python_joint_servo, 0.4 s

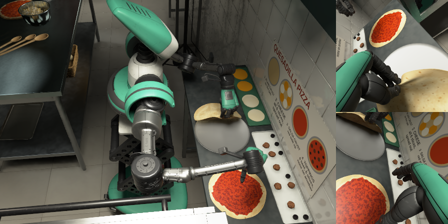R joints 76 100 -67 104 126 -72 -59, 380 -416 176, 2 2 -100, 51 86 2, 96, tips 15 -12 123, 21 106 124, 4 106 125, -13 107 122, -28 104 102. L joints 50 16 -50 109 64 -87 -18, 372 -81 100, 0 2 -100, -3 100 2, 0, tips 15 -32 124, 24 -46 124, 5 -45 125, -10 -43 56, -22 -41 51. Torso joints 305. Base. Camera 32 -1015 1162, 6 68 -73, 100 -9 -1
right.servo_j([1.319, 1.752, -1.177, 1.819, 2.204, -1.256, -1.033])
right.gripper.move(0.096)
right.move_thumb(0.015, -0.012, 0.123)
right.move_index(0.021, 0.106, 0.124)
right.move_middle(0.004, 0.106, 0.125)
right.move_ring(-0.013, 0.107, 0.122)
right.move_little(-0.028, 0.104, 0.102)
left.servo_j([0.869, 0.272, -0.872, 1.909, 1.115, -1.525, -0.313])
left.gripper.move(0.000)
left.move_thumb(0.015, -0.032, 0.124)
left.move_index(0.024, -0.046, 0.124)
left.move_middle(0.005, -0.045, 0.125)
left.move_ring(-0.010, -0.043, 0.056)
left.move_little(-0.022, -0.041, 0.051)
torso.move(0.305)
base.move(0.000, 0.000, 0.000)

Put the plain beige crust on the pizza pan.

right.servo_j([1.319, 1.752, -1.177, 1.819, 2.205, -1.256, -1.034])
left.servo_j([0.899, 0.105, -0.978, 1.742, 1.011, -1.444, -0.290])
left.move_thumb(0.015, -0.041, 0.122)
left.move_index(0.022, -0.043, 0.124)
left.move_middle(0.006, -0.043, 0.123)
left.move_ring(-0.010, -0.043, 0.055)
left.move_little(-0.021, -0.041, 0.051)
